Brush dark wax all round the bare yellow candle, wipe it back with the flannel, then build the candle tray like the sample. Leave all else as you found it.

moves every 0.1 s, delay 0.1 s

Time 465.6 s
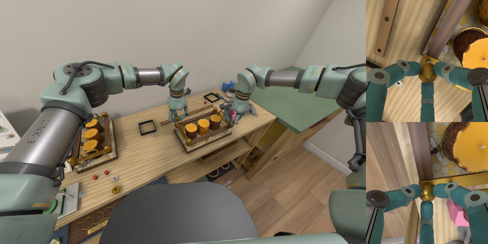C545 R567616362500600500523500597017t500484646i515509646m487507646e608537308 L495611365498600507599504484020t500519646i515491646m484492646e439541320 E496545

L499498499
L499501499499500498500
L498507499498500495500
L498511500498500494500
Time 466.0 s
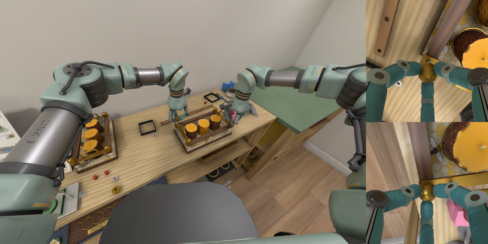C545 R567616362500600500523500597017t500484646i515509646m487507646e608537308 L495612365499600506599502484020t500519646i515491646m484492646e438542320 E496545

L498511499
L499509499499500497500
L499507499
L499505499
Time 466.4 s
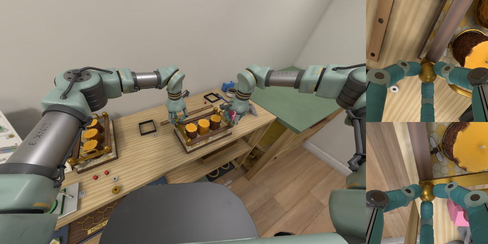C545 R567616362500600500523500597017t500484646i515509646m486507646e608537308 L495615366504600505599497485020t500518646i515491646m484492646e437545321 E496545

L499504498
hold
hold
L499498498
L499492498
